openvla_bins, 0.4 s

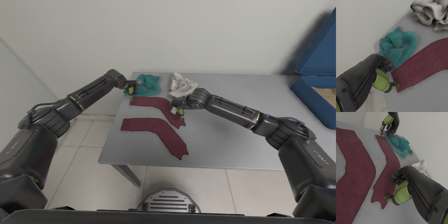R 48 13 661, -1 64 77, -52 -66 54, 42, tips 15 18 124, 21 75 125, 4 75 125, -13 76 122, -28 78 110. L -216 -104 769, 0 65 76, -9 76 -65, 42, tips 15 -19 125, 21 -75 125, 4 -75 125, -13 -76 122, -28 -78 109. Base. Head 1 50. Camera 1332, 0 -64 -77

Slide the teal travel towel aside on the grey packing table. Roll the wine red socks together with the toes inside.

128 132 133 128 128 128 112 128 128 128 128 128 128 128 128 128 128 128 128 128 128 128 129 132 132 128 128 128 111 128 128 128 128 128 128 128 128 128 128 128 128 128 128 128 128 128 128 128 128
